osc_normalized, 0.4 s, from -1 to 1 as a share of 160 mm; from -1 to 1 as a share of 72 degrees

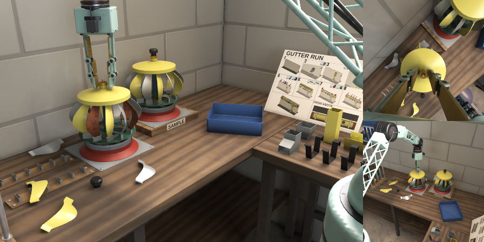R 959 -43 1040, -1 0 -100, -78 -62 1, 42. Base. Camera -42 624 1371, 64 -67 -38, -73 -69 -1

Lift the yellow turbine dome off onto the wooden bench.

[0.000, 0.000, -0.007, 0.000, 0.000, 0.000, 0.83, 0.000, 0.000, 0.000]
